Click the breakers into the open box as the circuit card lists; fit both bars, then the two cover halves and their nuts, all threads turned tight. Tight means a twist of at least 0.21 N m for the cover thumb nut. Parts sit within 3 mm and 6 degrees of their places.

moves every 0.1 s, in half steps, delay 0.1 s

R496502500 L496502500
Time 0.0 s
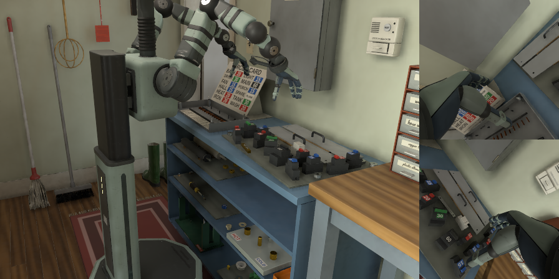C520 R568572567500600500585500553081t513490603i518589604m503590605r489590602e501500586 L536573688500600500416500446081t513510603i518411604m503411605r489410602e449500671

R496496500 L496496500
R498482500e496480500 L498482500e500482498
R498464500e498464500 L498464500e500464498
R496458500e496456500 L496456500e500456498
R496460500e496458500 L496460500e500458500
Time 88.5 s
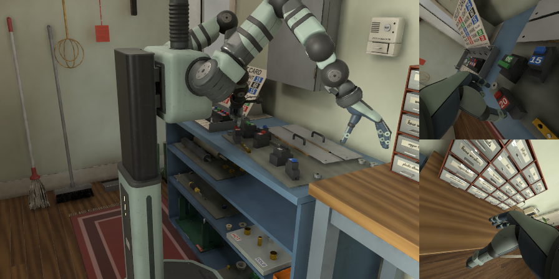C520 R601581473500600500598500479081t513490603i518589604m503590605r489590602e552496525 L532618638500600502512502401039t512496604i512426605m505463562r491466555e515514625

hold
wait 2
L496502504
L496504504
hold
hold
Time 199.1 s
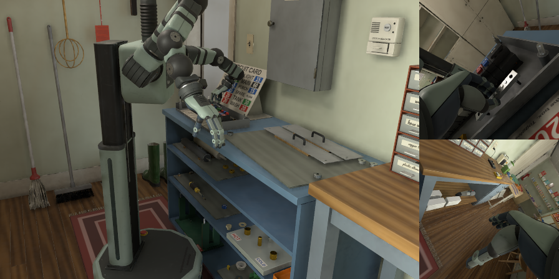C520 R499581476500600500570500428081t513490603i518589604m503590605r489590602e486496545 L512629765495600503591503542009t513473605i521451605m506451606r492464547e507558718

hold
hold
L496504498498500500500
L494508498496500498500
L492510499494498498500
L492508499
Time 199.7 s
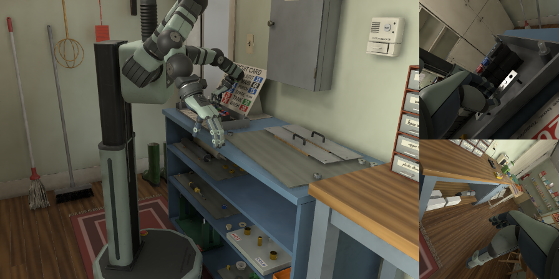C520 R499581476500600500570500428081t513490603i518589604m503590605r489590602e486496545 L511629765496600501591503542009t513473605i521451605m506451606r492464547e506559719

L496508498498502500500
L498506498500504500500
L498506498500506500500
L498506498500508498500
L498504500498506498500
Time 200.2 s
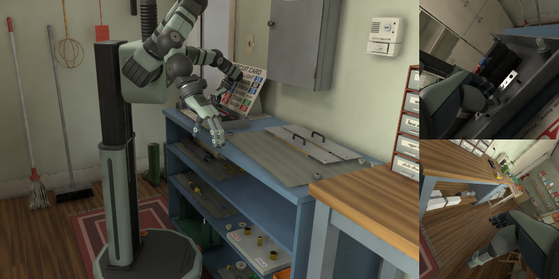C520 R499581476500600500570500428081t513490603i518589604m503590605r489590602e486496545 L510632765496600499592504540009t513473605i521451605m506452606r492464547e506559719

L498504500
L498504500498498500500
L498504500496494498500
L496502500496494496500
L496502498496494496500
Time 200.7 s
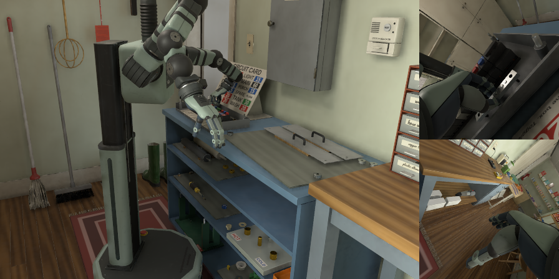C520 R499581476500600500570500428081t513490603i518589604m503590605r489590602e486496545 L510632765497600496591505540009t513473605i521451605m506452606r492464547e505561720

L496504498496496498500
L496504498496496498500
L494504498496496496500
L494504498496498496500
hold
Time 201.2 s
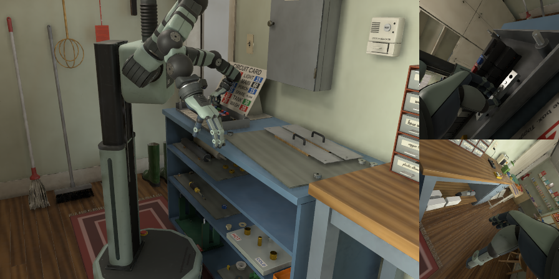C520 R499581476500600500570500428081t513490603i518589604m503590605r489590602e486496545 L510633765499600492590504543009t512474605i520452605m506452606r492464547e503562721

hold
hold
L496504498502500502500
L498508498504502504500
L498510498504504502500
L498510498
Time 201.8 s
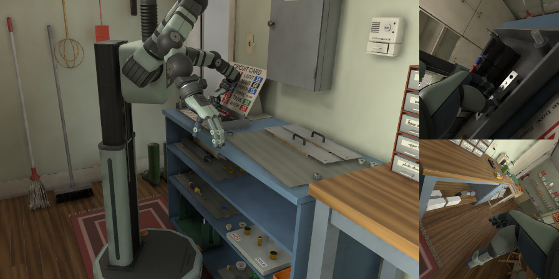C520 R499581476500600500570500428081t513490603i518589604m503590605r489590602e486496545 L510634765499600493590504543009t512474605i520452605m506452606r492464547e503562721

L498512498
L496512498
L496510498
L498510498
L498510498
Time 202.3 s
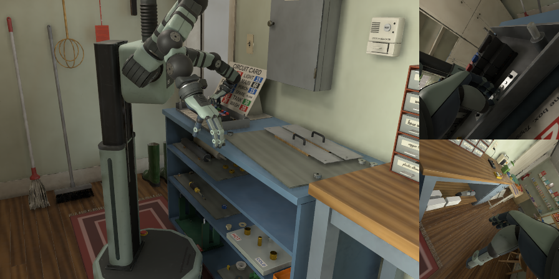C520 R499581476500600500570500428081t513490603i518589604m503590605r489590602e486496545 L510636765499600493591504542009t512474605i520452605m506452606r492464547e503564721

hold
L500502502500500500500
L498502500
hold
hold
